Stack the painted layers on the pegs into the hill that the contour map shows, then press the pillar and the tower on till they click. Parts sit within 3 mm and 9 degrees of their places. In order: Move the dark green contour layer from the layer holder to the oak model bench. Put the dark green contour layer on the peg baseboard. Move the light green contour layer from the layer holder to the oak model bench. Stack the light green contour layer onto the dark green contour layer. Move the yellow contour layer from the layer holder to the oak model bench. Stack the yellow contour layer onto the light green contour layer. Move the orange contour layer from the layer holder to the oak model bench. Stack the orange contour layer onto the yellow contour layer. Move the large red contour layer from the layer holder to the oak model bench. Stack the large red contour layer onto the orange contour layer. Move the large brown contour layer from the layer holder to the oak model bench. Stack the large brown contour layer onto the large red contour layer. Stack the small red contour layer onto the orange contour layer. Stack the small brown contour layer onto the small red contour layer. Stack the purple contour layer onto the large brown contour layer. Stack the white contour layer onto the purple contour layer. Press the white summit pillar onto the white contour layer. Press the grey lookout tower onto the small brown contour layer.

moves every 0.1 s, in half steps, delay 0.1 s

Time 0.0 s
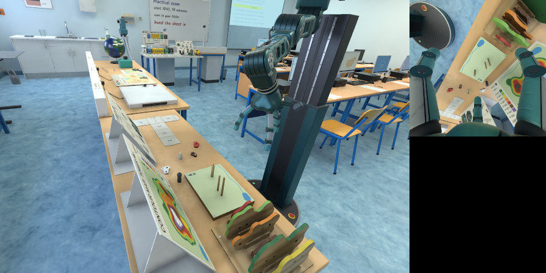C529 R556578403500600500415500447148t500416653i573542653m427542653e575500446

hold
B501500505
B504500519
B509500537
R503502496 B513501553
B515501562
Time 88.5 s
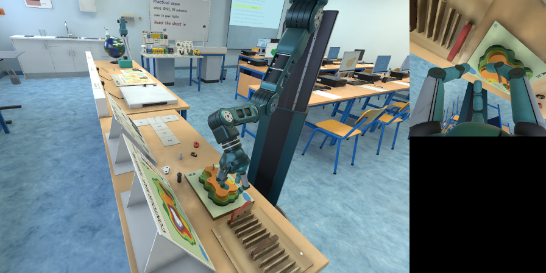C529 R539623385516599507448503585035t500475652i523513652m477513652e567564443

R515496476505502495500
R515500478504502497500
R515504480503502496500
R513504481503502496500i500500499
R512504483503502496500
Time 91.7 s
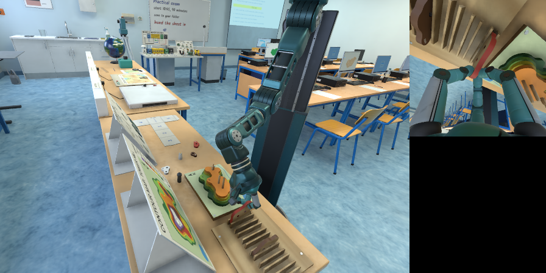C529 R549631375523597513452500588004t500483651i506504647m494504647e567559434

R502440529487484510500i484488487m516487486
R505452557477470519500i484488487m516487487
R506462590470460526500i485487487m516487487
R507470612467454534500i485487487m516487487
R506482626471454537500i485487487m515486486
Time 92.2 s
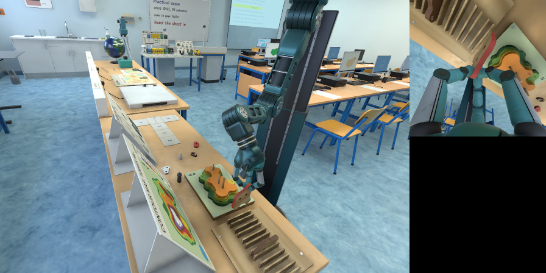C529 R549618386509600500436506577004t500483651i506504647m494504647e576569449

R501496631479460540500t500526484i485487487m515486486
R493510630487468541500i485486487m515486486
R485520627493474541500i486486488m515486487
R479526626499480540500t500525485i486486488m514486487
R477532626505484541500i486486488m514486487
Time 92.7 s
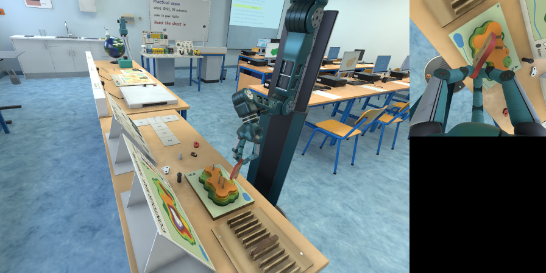C529 R547617420476595478414490551004t500483651i506504647m494504647e600574475

R476538624510486544500t500526484i486486488m514486487
R476542622516488546500i487486488m514485487
R480546620526492550500i487486488m514485488
R486552619533492555500i487486488m513485488
R496552606539492554500i487486489m513485488
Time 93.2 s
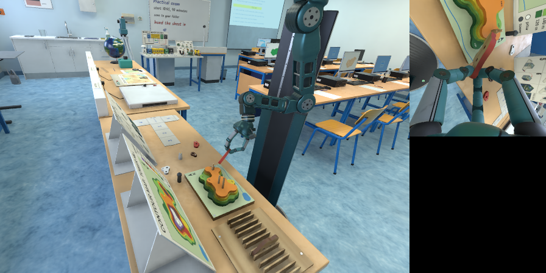C529 R539626453443580482421452538004t500483651i506504647m494504647e624570474

R503550587542492548500i488486489m513485488
R505544567539494539500t500524487i480489484m520489484
R505538551534494533500
R507530539527496526500
R506524529522498519500
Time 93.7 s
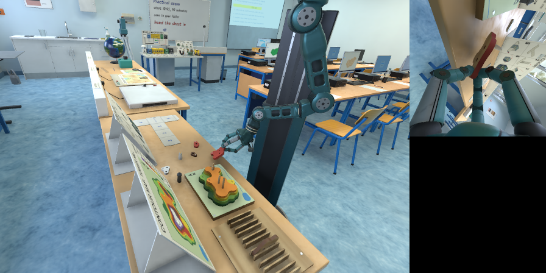C529 R538638474416554498446416511004t500483651i506503647m494503647e635565463

R510528517515500510500
R515538508
R514540504
R510536501500500500500
R506524501
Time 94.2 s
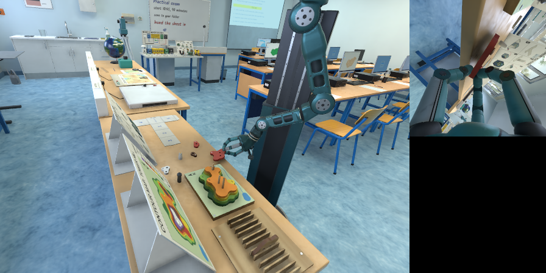C529 R540646479411545503455411501005t500481652i506503647m494503647e633565458

R502512500
hold
R502504500
Rt500526485
Rt500516492i491495495m509495495
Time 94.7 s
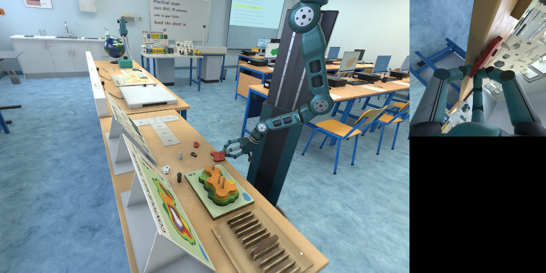C529 R541648479410544503456410501005t500480653i505503646m495503647e632565458

Rt500484505i524514511m479512510
Rt500449504i550529511m441534509
Rt500443501i559534507
Rt500456496i543525499m458524499
Rt500478494i528516493m476514493
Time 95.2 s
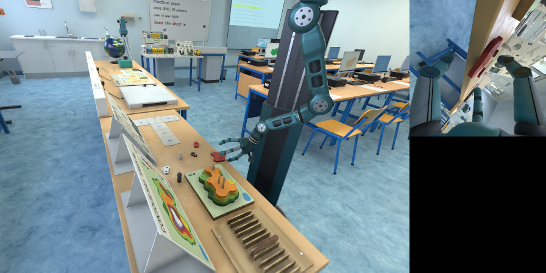C529 R541649479411545503455411501114t500431657i554531658m444532658e632565458

Rt500489496i514508495
Rt500495498
hold
Rt500498500m499501500
Rt500499500
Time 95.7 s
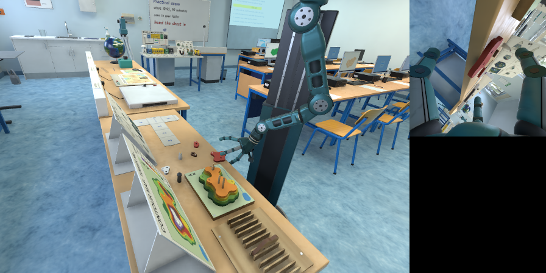C529 R541649479411545503455411501148t500416652i573542652m427542652e632565458

Rt500501500
R506498501500498498500t500501500
R512492500502496498500
R510490499507490495500
R504490503511482489500t500502500i499499500m501499500
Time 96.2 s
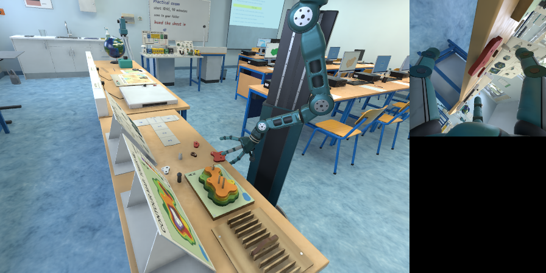C529 R543648479411546501453411499148t500415652i573542652m427542652e632565455

R495490505516476486500t500508500i494496500m506497500
R489490507518470484500t500513500i489494500m510494500
R487490506520466483500t500511500i490494500m510494500
R487488504523466481500t500508500i490494500m509495500
R487488504525464481500t500505500i490494500m509495500
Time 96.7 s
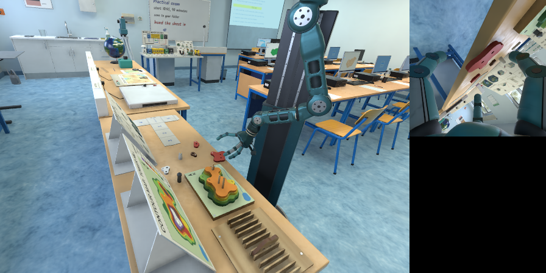C529 R541646479421560488445421471127t500428652i562536653m438536653e630566456

R485488504523464481500t500504500i490494500m510494500
R487490504523464481500t500505500i490494500m510495500
R486490502523464479500t500507500i490494500m510494500
R486490500523464479500t500508500i496498500m509495500
R486490500523464479500t500509500i496498500m504498500
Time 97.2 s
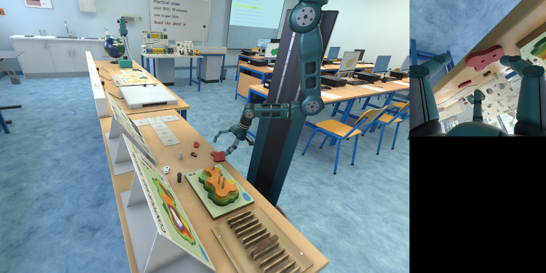C529 R538643480439577478448441438099t500437653i547527653m452528653e626569464

R486490498521464479500t500509500i497498500m503498500
R486490496521464479500t500504500i499499500m501500500
R489494492521464479500t500504500i489493499m512493499
R489496490521464479500t500501500i499499500m501499500
R489496490521466479500t500503500i497498500m503498500
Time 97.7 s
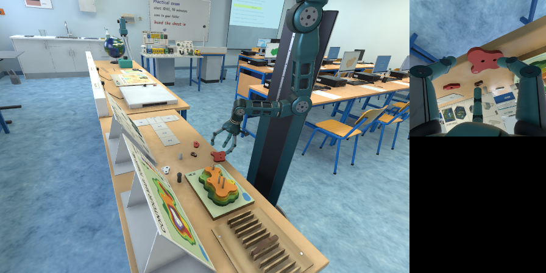C529 R536641479464591479465466413081t500447653i541523652m460523652e617572471

R487496488521466479500i504502500m495503500
R489498489519468480500t500502500
R491502489519472480500
R493502489516476482500
R493502489514478486500
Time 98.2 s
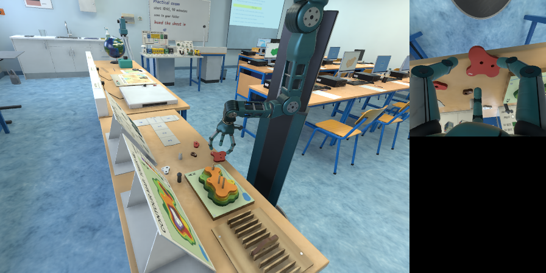C529 R534641476486599490488488401084t500449653i543525652m457525652e606574473

R495502489512480487500
R495500491510482487500
R497500494510484489500
R497502494507488493500
R499502496505492495500
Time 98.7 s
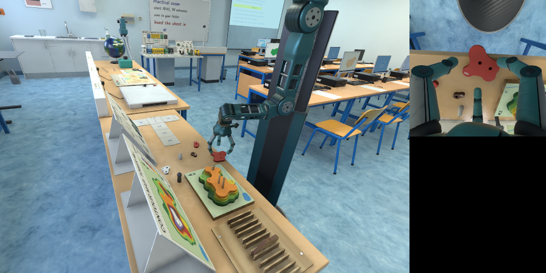C529 R533641474499600499504499400084t500449653i543525652m456525652e598574473

hold
hold
R502518498
R502534498500502500500t500503500i498499500m502499500
R500538498t500502500i497498500m503498500
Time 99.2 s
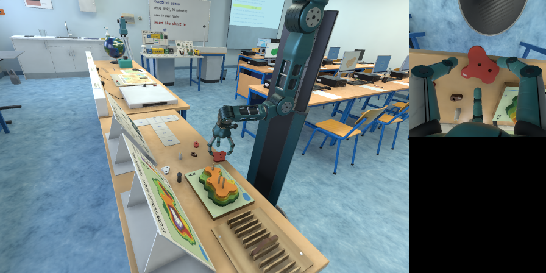C529 R533644474501600500506500400084t500449653i543525652m456525652e597574473

R500530500t500506499i492496499m508496499
R500518500t500501500i499500500m501500500
Rt500505500i496497500m504497500
Rt500500501i502501501m498501501
Rt500502500i498499501m502499501
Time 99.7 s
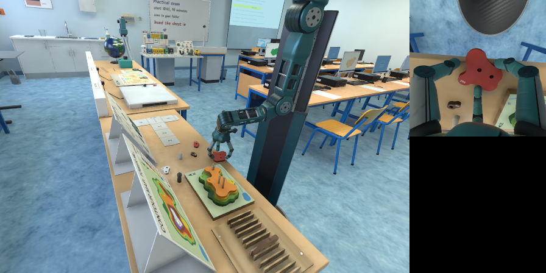C529 R533649474500600500506500400073t500455652i538522652m461522652e595574472

Rt500505500i496498500m504498500
hold
Rt500505500i499500500m504498500
Rt500505500m504498500
Rt500505500m504498500
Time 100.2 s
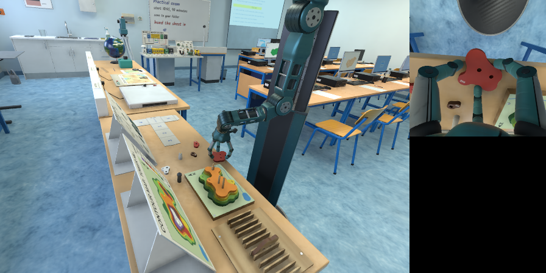C529 R533649474500600500506500400067t500460653i537522653m464521652e596574472

Rt500505500m504498500
Rt500505500m504498500
Rt500505500m504498500
Rt500505500m504498500
Rt500505500m504498500
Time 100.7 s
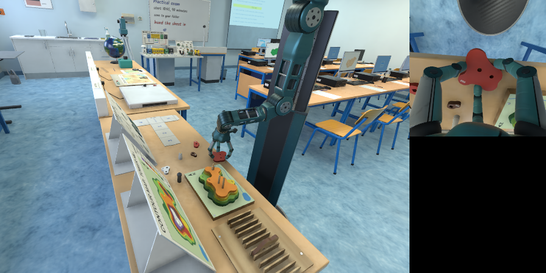C529 R533649474500600500506500400060t500468653i538522653m467519652e596574472

Rt500501500m500500501
Rt500503499i494497499m504498499
Rt500506497i489494497m509495497
hold
Rm508496498
Ri491495498
Rt500505499
hold
R498498498500502502500
R495480491495512505500
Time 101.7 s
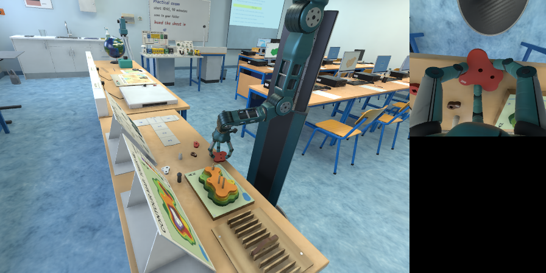C529 R533649474500600500506500400055t500471652i537521652m469518652e596574472

R486460482489524509500
R478456471480542514500
R469458460473556519500
R462460449471564522500
R457462440469566522500
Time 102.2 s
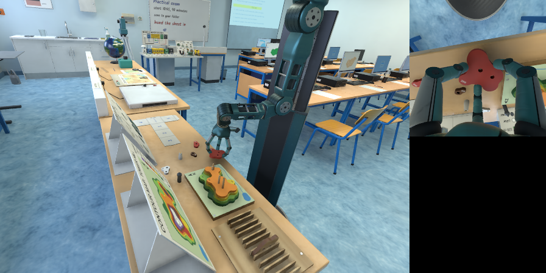C529 R528641467488599488477486404055t500471652i537521652m469518652e595574472

R454462433465566520500i490495498m508497498
R453462431465566518500i490495498m508497498
R455462429466568516500i490495498m508497498
R455460428464568513500i490495498m508497498
R459458426465570507500i490495498m508497498
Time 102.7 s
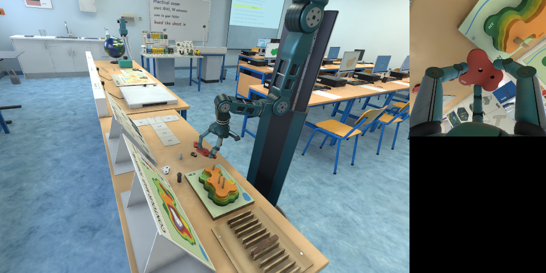C529 R516630449459588477432454443055t500471652i536521652m469518652e591574471

R466456425467570502500i490496498m508497498
R478458422469570494500i490496498m509497498
R492460420469568488500i490496498m509497498
R510464421475566478500i490496498m509497498
R527470421478566471500i490496498m509498498
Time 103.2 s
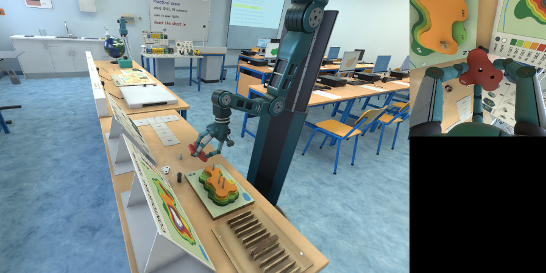C529 R508619429446583485416447509055t500471652i536521652m469518652e584573466

R540478425481564463500i490496498m509498498
R550484428485560458500i490496498m509498498
R555494437490556456500i490496498m509498498
R556506445491550459500i490496498m509498498
R552518456495542463500i490496498m509498498
